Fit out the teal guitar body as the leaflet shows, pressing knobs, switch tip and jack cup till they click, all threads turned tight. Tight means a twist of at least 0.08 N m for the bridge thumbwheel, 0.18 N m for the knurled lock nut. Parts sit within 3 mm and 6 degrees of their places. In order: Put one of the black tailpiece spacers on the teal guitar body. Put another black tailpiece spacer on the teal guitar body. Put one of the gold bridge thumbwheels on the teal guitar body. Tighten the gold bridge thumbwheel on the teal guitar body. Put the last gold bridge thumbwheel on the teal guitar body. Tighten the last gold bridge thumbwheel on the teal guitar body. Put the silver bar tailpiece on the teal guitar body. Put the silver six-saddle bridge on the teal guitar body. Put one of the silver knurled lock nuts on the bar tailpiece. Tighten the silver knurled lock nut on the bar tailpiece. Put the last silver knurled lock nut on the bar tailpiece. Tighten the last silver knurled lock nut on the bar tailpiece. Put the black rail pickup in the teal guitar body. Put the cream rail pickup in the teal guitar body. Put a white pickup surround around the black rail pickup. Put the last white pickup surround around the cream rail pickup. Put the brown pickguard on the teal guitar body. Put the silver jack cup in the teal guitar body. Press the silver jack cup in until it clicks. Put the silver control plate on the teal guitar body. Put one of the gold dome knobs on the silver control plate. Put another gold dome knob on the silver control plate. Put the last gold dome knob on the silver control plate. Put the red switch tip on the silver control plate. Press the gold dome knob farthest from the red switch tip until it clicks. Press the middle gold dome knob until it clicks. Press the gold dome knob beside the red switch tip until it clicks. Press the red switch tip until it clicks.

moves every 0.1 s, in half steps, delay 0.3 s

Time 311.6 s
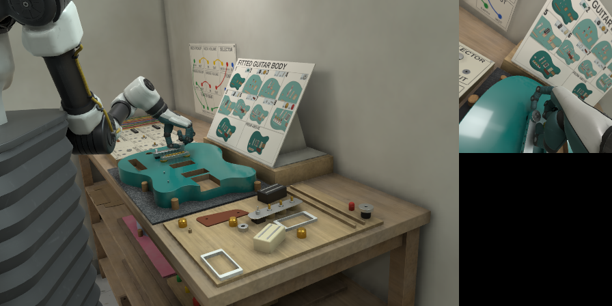C516 R459589564500600500595500531006t505532606i530562607m506545569r490542562l478540556e420551478

Rt506503498i495496497
Rt507503498i495496497
Rt508503497i495496497
Rt508504497i495496497
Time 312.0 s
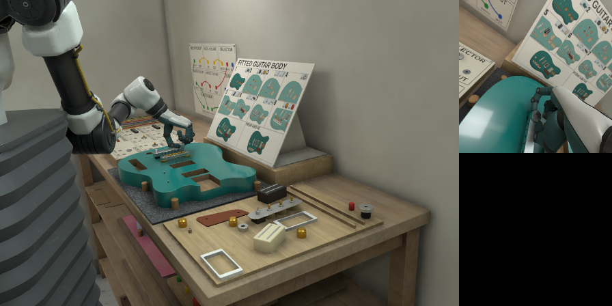C516 R459589564500600500595500531003t507535607i528559607m506545569r490542562l478540556e420551478

Rt508504497i495495497
Rt507504497i496494497
hold
Rt503504498i500495498
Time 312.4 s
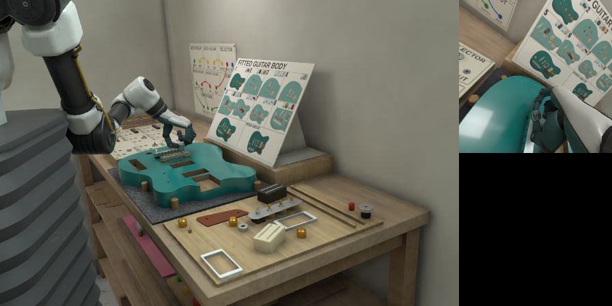C516 R459589564500600500595500531006t514533607i522563608m506545569r490542562l478540556e420551478

R498496499t502500499i500500499
Rt501497499i499504499
Rt501497499
hold
